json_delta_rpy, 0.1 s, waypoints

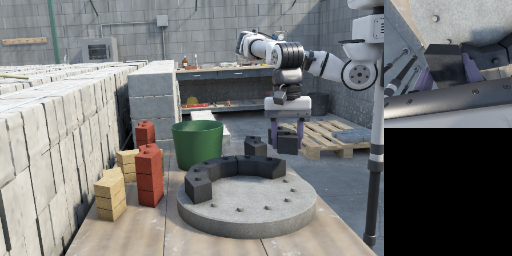R 488 333 139, 0 0 -100, 100 -5 0, 50. Base. Camera 558 1240 389, 19 -96 -22, -98 -18 -5

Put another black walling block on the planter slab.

{"arm": {"position": {"x": -18.9, "y": 69.7, "z": -18.0}, "rotation": {"roll": 0.0, "pitch": -0.3, "yaw": 0.1}, "grip": 0.34}, "base": {"forward": 0.3, "left": 0.3, "turn_left": 0.0}}
